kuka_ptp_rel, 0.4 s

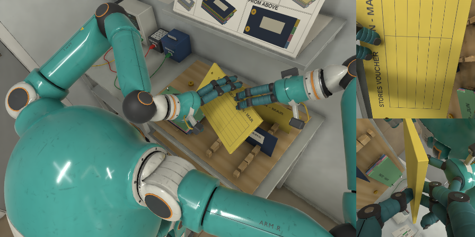R joints 3 91 44 108 -25 93 80, 318 -298 327, -17 83 -54, -63 33 70, 1, tips 0 -10 144, 12 9 147, -12 9 147. L joints 138 10 -71 118 -125 95 -79, 310 -234 284, 67 -47 -58, -44 39 -81, 126, tips 0 92 134, 12 -91 135, -12 -91 135. Torso joints 398. Base. Camera -37 -397 786, 44 40 -81, 49 -86 -16

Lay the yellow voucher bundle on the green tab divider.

R: PTP_REL {A1 -0.04, A2 -0.31, A3 -0.05, A4 -0.06, A5 0.10, A6 -0.02, A7 -0.08}
R: GRIP(0.0)
L: PTP_REL {A1 0.10, A2 -0.34, A3 -0.08, A4 -0.40, A5 -0.05, A6 -0.07, A7 -0.01}
L: GRIP(125.9)
L: SET_thumb({thumb_x 0.0, thumb_y -4.9, thumb_z 3.9})
L: SET_index({index_x 0.0, index_y 5.7, index_z 4.6})
L: SET_middle({middle_x 0.0, middle_y 4.0, middle_z 3.2})
